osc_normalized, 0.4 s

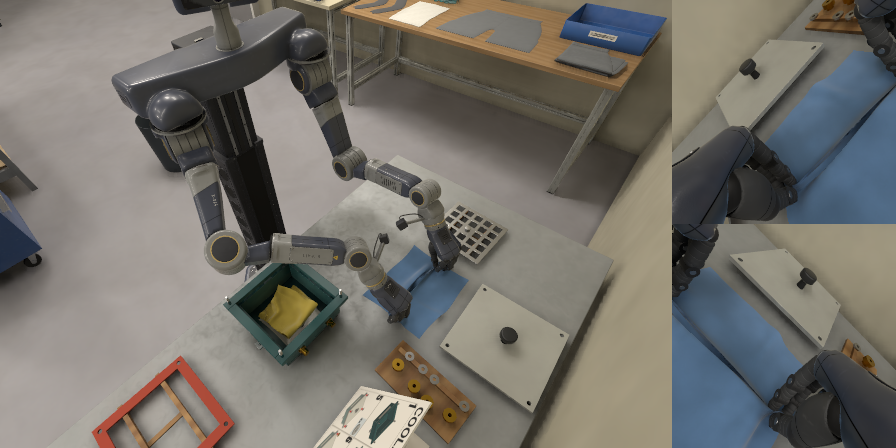R 631 -58 16, 0 0 -100, 98 20 0, 0, tips 15 38 125, 24 51 126, 4 52 126, -13 47 122, -27 49 110. L 641 139 16, 1 0 -100, -97 26 -1, 0, tips 14 -40 125, 19 -54 126, 4 -51 126, -13 -47 122, -28 -49 110. Base. Camera 850 -464 916, -47 44 -76, 73 68 -5

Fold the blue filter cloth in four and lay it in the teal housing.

[0.004, -0.002, 0.046, 0.000, 0.000, 0.000, 1.00, 0.000, 0.000, 0.000, 0.000, 0.000, 0.000, 0.000, 0.000, 0.000, 0.000, 0.000, 0.000, 0.000, 0.000, 0.000, 0.005, 0.000, 0.045, 0.000, 0.000, 0.000, 1.00, 0.000, 0.000, 0.000, 0.000, 0.000, 0.000, 0.000, 0.000, 0.000, 0.000, 0.000, 0.000, 0.000, 0.000, 0.000, 0.000, 0.000, 0.000]
